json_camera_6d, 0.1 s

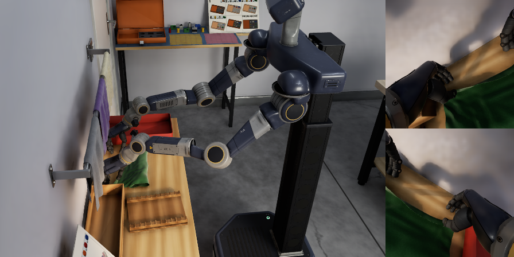R -345 99 1745, -4 91 40, -99 2 -15, 24, tips 15 27 124, 21 66 126, 4 66 125, -12 67 121, -28 69 109. L -327 200 1587, -8 75 66, 99 1 11, 24, tips 15 -27 124, 21 -66 125, 4 -66 125, -13 -67 121, -27 -69 109. Base. Camera 1057, 1 -84 -54
{"right": {"position": [-0.345, 0.099, 1.745], "rotation": [0.149, 0.405, -0.902, -0.988, 0.021, -0.154], "gripper": 0.024, "thumb": [0.015, 0.027, 0.124], "index": [0.021, 0.066, 0.126], "middle": [0.004, 0.066, 0.125], "ring": [-0.012, 0.067, 0.121], "little": [-0.028, 0.069, 0.109]}, "left": {"position": [-0.327, 0.200, 1.587], "rotation": [-0.077, -0.664, 0.744, 0.994, 0.011, 0.113], "gripper": 0.024, "thumb": [0.015, -0.027, 0.124], "index": [0.021, -0.066, 0.125], "middle": [0.004, -0.066, 0.125], "ring": [-0.013, -0.067, 0.121], "little": [-0.027, -0.069, 0.109]}, "base": [0.000, 0.000, 0.000]}

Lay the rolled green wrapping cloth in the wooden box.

{"right": {"position": [-0.342, 0.089, 1.732], "rotation": [0.204, 0.416, -0.886, -0.978, 0.051, -0.202], "gripper": 0.025, "thumb": [0.015, 0.027, 0.124], "index": [0.021, 0.067, 0.126], "middle": [0.004, 0.066, 0.125], "ring": [-0.012, 0.067, 0.121], "little": [-0.028, 0.069, 0.109]}, "left": {"position": [-0.324, 0.184, 1.583], "rotation": [-0.022, -0.651, 0.758, 0.997, 0.042, 0.065], "gripper": 0.024, "thumb": [0.015, -0.027, 0.124], "index": [0.021, -0.066, 0.125], "middle": [0.004, -0.066, 0.125], "ring": [-0.013, -0.067, 0.122], "little": [-0.027, -0.069, 0.109]}, "base": [0.000, 0.000, 0.000]}
